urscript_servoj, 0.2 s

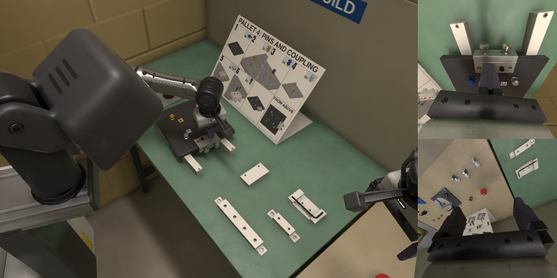R joints 107 12 -93 62 -76 99 -129, 624 -55 345, 0 0 -100, 0 100 0, 94. L joints 45 75 -54 107 78 -86 124, 439 459 80, 0 0 -100, -100 -9 0, 0. Torso joints 376. Base. Camera 258 -191 847, 17 62 -77, 96 -27 0
servoj([1.8693, 0.2149, -1.6202, 1.0851, -1.3183, 1.7193, -2.2583]) # right
rq_move(0) # right
servoj([0.7933, 1.3054, -0.9401, 1.8651, 1.3545, -1.5046, 2.1619]) # left
rq_move(255) # left
set_torso([0.376])
set_base([0.000, 0.000, 0.0000])

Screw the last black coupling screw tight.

servoj([0.7673, 1.2995, -0.9096, 1.8635, 1.3485, -1.5125, 2.6651]) # left
set_base([0.000, 0.000, -0.0005])
